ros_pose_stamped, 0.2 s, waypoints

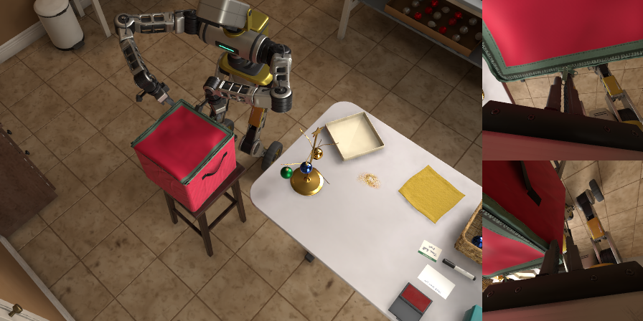R 367 -156 933, -30 32 -90, -48 -86 -14, 13. L 344 78 957, -2 1 -100, -54 -84 0, 7. Base. Camera 1257 777 2569, -41 -27 -87, -50 87 -3
right_pose: {position: {x: 0.3669, y: -0.1563, z: 0.9328}, orientation: {x: -0.947, y: 0.231, z: 0.187, w: 0.121}}
right_gripper: {position: 0.0134}
left_pose: {position: {x: 0.3436, y: 0.0779, z: 0.9573}, orientation: {x: -0.959, y: 0.283, z: 0.010, w: 0.004}}
left_gripper: {position: 0.0067}
base: {forward: 0.0000, left: 0.0000, turn_left: 0.000}

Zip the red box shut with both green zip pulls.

right_pose: {position: {x: 0.3669, y: -0.1552, z: 0.9339}, orientation: {x: -0.946, y: 0.233, z: 0.189, w: 0.123}}
right_gripper: {position: 0.0137}
left_pose: {position: {x: 0.3427, y: 0.0770, z: 0.9583}, orientation: {x: -0.959, y: 0.284, z: 0.008, w: 0.003}}
left_gripper: {position: 0.0177}
base: {forward: -0.0001, left: 0.0000, turn_left: 0.000}
